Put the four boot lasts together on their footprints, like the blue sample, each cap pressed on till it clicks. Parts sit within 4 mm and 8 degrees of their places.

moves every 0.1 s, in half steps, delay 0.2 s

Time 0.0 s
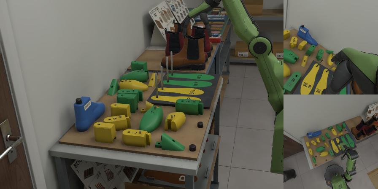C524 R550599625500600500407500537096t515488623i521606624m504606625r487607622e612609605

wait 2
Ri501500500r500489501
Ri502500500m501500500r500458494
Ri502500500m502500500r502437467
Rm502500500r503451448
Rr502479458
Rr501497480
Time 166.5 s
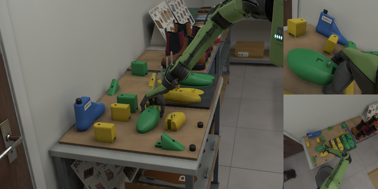C524 R496677597489598484405495530055t514511624i524582625m506579625r490543555e575580611

R498500498
hold
Rt502512499i499495500m500495499
Rt500502500i500499500m500499500
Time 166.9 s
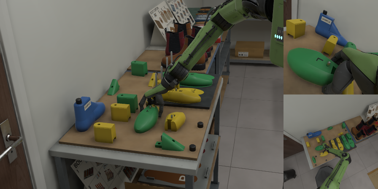C524 R496677597489598484405494530055t515511624i524583625m506579625r490543555e575580611

Rt500499500i500501500m500501500
Rt500498500i500502500m500502500
Rt500497500i500503500m500503500
Rt500494500i500506500m500508500r500499502
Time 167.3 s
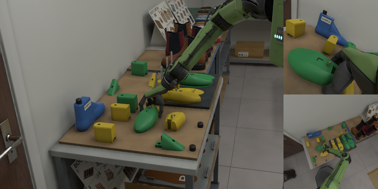C524 R496677597489598484405494530059t515509624i524584625m506581626r490543555e576580611

Rt500491500i500508500m500512500r500499505
Rt500494500r500499505
Rr500499506
Rm500501500r500499505
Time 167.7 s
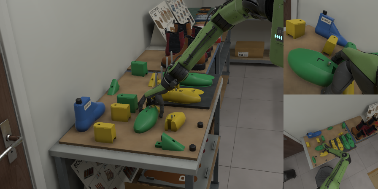C524 R496677597489598484405494530077t515501624i524592626m506592626r490542560e576581611

Rr500499504
Rr500499503
hold
Rr500500501
hold
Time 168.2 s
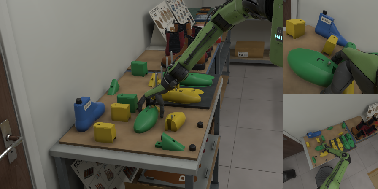C524 R496677597489598484405494530078t515500624i524593625m506593626r490540566e576581611

hold
hold
R500500500
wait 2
R500496500
R500486500e500486500
R500470500e502472500
R502454500e498454500
R502444500e493440503
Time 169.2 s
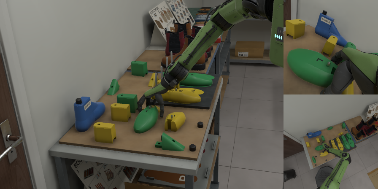C524 R495675597489598484405494530078t515500624i524593625m506593626r490540566e575578611

R502444500e491438504
R502448500e493444503
R502452500e498452500
R502462500e509468496
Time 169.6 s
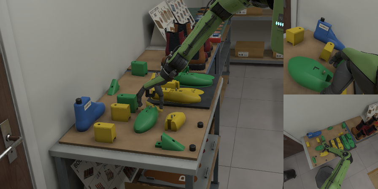C524 R496664597489598484405495530078t515500624i524593625m506593626r490540566e574565611

R502478500e513488495
hold
hold
R496500501500498500500t500499500i500501500m500501500
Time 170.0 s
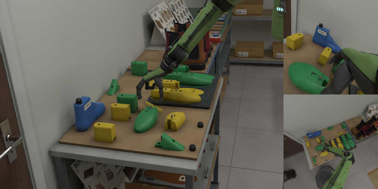C524 R496658597488598484405494530078t515500624i524593625m506593626r490540566e576561610

R492494502504490499500t500491500i500510500m500509500
R489486504506480501500t500490500i499508501m500510500
R484480503508472500500t500493499i500506499
R482476503511468502500
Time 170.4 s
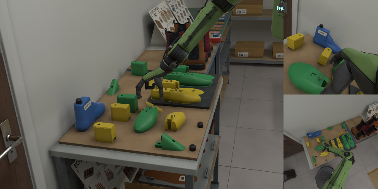C524 R495657598489598485404493525090t515494624i524600626m506599626r490540566e574560611

R480474502513466502500
R480474502513464502500i500501500
R482474500513464502500
R484474499511464502500
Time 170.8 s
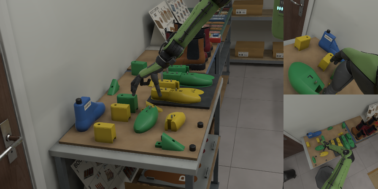C524 R491652599491599491400491502096t515491624i524603625m506603626r490540566e569553612

R484472499511464502500
R483474497510466500500
R483474495511466502500
R485472495511464502500
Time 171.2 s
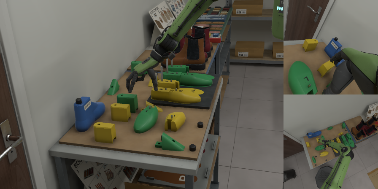C524 R487647599491600496404491475096t515490624i524603625m506603626r490540566e563547612

R487472494511464502500
R486472492511464502500
R486474491508464500500
R486472491508464500500
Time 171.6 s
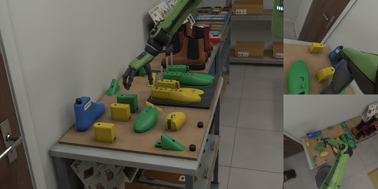C524 R484641598490600502414493450096t515490624i524603625m506603626r490540566e557541611

R486472489508464500500
R488472488509464502500
R489472488507464503500
R489472486506464501500
